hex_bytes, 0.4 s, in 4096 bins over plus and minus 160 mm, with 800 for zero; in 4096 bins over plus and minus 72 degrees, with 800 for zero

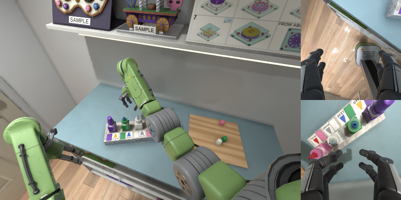R -103 567 522, 0 100 0, -89 0 45, 40, tips 18 -28 147, 18 28 147, -18 28 147, -18 -27 147. L -390 606 217, 0 100 0, 99 0 17, 126, tips 18 74 147, 18 -74 147, -18 -74 147, -18 74 147. Base. Head -10 45. Camera 755, 0 71 71, 100 0 0

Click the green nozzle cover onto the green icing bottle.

52342F8D3800800800AF98008008008008008008008008008008008007FE8027FE800800800000800800800800800800800800800800800800800800800800800
